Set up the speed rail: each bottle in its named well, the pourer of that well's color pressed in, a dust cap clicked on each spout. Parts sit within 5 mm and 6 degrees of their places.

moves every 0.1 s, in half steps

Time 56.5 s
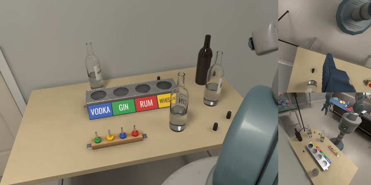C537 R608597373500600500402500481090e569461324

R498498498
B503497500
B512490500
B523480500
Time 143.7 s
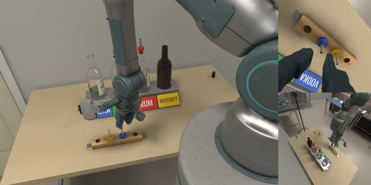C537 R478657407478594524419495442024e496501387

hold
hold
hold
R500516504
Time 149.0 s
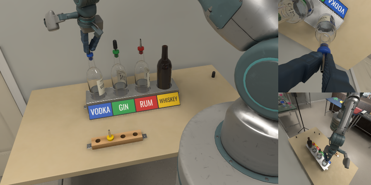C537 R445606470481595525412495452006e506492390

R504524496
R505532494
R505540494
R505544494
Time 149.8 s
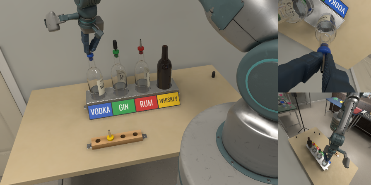C537 R445606470480594526413495452006e506493390

R504496498
R504494496
hold
hold
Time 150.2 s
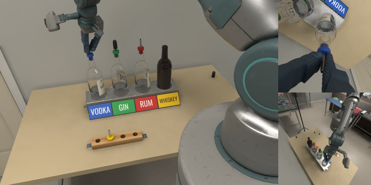C537 R445606470480595526412495452006e507492390

hold
R504494498498500500510
hold
hold
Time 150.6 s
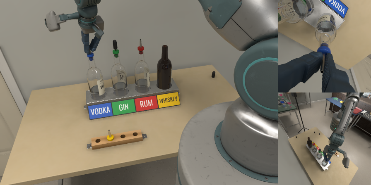C537 R445606471480595526413495452012e507492390

hold
R502496496500500500507
R500494496
R501490492
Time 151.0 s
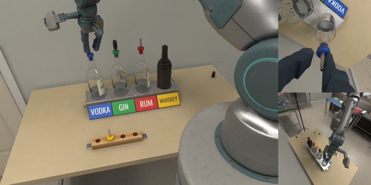C537 R445606470480595526413495452023e507492390

R511480475
R525474452500498500500
R535480429
R539498415500496500500
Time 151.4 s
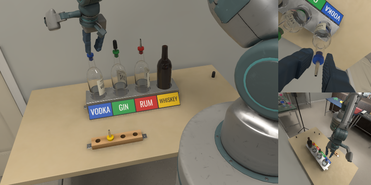C537 R450602459480594526413495451023e510484384

R533528415498494498500
R526556420498494498500
R522572424498494500500
R522574424498494500500
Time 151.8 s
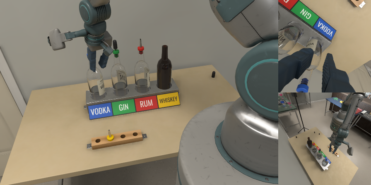C537 R454612444479595524415495447023e509480380

R523572426498494500500
R521572426500494500500
R521574428500494500500
R521576428498492500500
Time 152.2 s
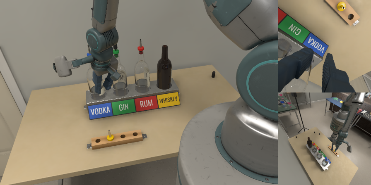C537 R459629429478595523418495444023e504484380

R521576430498492500500
R521576430500492500500
R519576428500492500500
R517574429500492500500
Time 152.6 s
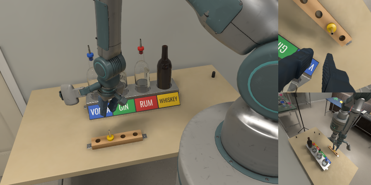C537 R463646414477595522421495439023e496493381

R516560443500494500500
R514544457498496500500
R508522477498496500500
R505506490500498500500
